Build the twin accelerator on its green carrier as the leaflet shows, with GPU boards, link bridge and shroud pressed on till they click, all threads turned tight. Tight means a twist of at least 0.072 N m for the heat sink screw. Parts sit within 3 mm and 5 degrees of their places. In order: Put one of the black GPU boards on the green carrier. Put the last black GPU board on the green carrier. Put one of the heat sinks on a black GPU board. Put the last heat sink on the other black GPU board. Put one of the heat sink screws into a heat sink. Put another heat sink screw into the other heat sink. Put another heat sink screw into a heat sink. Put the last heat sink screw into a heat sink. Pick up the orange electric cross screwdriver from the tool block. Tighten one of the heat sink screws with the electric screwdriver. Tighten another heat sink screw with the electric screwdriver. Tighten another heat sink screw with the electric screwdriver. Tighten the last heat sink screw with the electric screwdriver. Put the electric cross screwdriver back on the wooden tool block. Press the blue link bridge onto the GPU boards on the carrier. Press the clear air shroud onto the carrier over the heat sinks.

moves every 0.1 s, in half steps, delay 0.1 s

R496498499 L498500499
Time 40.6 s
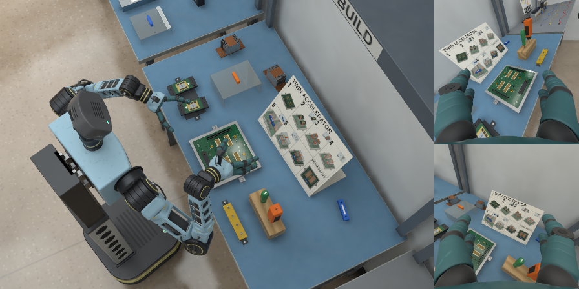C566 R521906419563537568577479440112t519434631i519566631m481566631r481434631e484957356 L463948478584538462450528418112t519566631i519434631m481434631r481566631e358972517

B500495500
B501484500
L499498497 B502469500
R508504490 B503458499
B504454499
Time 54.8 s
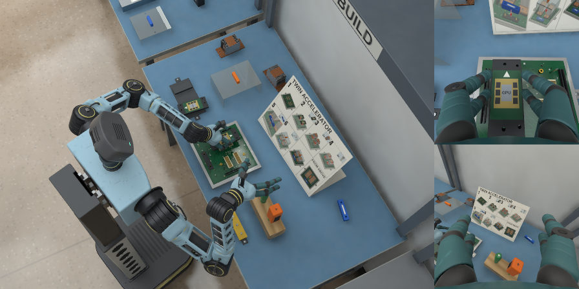C566 R539906400563537568577479440112t519434631i519566631m481566631r481434631e502957337 L510996477559576528543500410046t519531631i519469631m481466631r481534631e415951505

L496510500r500463487
L496512500m500537487
L496512500
L498512499r500462486
L498512499m500538486
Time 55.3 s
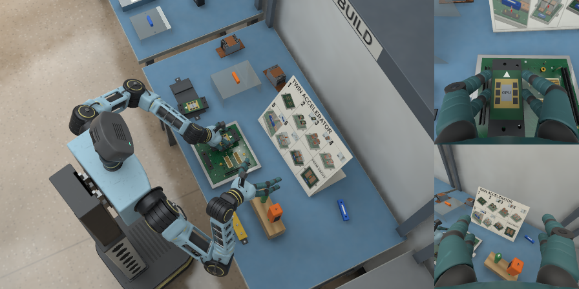C566 R539906400563537568577479440112t519434631i519566631m481566631r481434631e502957337 L510998477559576528543500410046t519531631i519469631m481466631r481534631e415951505

L498514499r500461486
L496514500m500539486
L496514500
L496512500r500460485
L496512500m500540485
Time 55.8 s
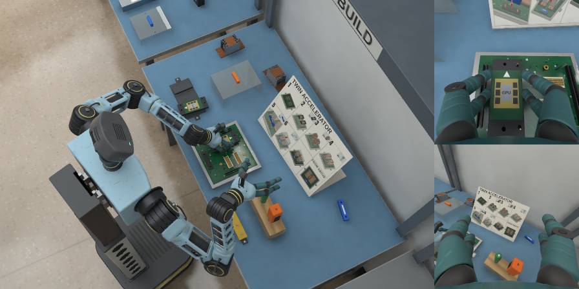C566 R539906400563537568577479440112t519434631i519566631m481566631r481434631e502957337 L510999477559576528543500410046t519531631i519469631m481466631r481534631e414952504

L496512499
L496514499r500459485
L498518499
L498522499m500541485
L497524501
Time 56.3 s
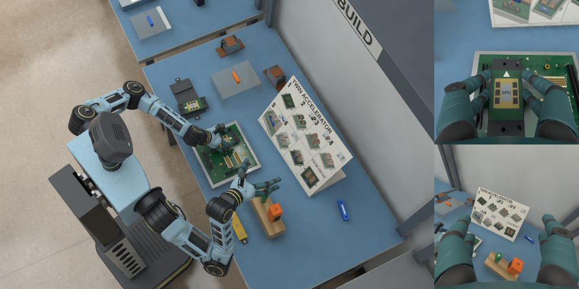C566 R538906399564536568577479440112t519434631i519566631m481566631r481434631e502957337 L510999477560575528543500410046t519531631i519469631m481466631r481533631e414953504

hold
L496522500
hold
L497500501
hold
hold
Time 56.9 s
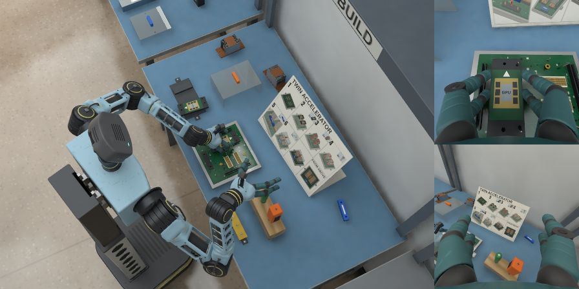C566 R539906399563537568577479440112t519434631i519566631m481566631r481434631e502958337 L510999477559575528543500410046t519531631i519469631m481466631r481533631e414953504

hold
hold
hold
L498500499t500511500i500488500m500532490r500468490
L498498499m500531491r500470491
